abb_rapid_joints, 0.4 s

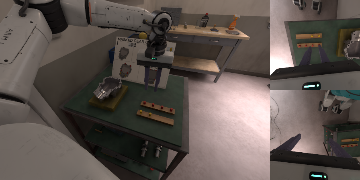R joints -25 136 46 101 -48 91 -140, 400 -263 1172, 0 0 -100, 0 100 0, 128. L joints 122 34 -120 88 -63 81 -115, 504 204 1038, 0 0 -100, -35 94 0, 32. Torso joints 381. Base. Head 34 41. Camera 140 47 1358, 63 43 -65, 56 -83 0
T_ROB_R: MoveAbsJ [-25.0,136.2,45.5,101.4,-47.6,91.0,-140.0], vmax, fine, tool0;
T_ROB_R: g_MoveTo 128.0;
T_ROB_L: MoveAbsJ [121.7,34.2,-120.3,88.2,-63.4,81.0,-115.0], vmax, fine, tool0;
T_ROB_L: g_MoveTo 31.9;
Set_torso [380.7];
Set_base [0.0,0.0,0.0];
Set_head [34.2,40.7];

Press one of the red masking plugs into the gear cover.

T_ROB_R: MoveAbsJ [-24.9,136.3,45.5,101.3,-47.6,91.1,-140.1], vmax, fine, tool0;
T_ROB_L: MoveAbsJ [113.7,35.9,-125.1,85.9,-68.5,72.1,-111.6], vmax, fine, tool0;
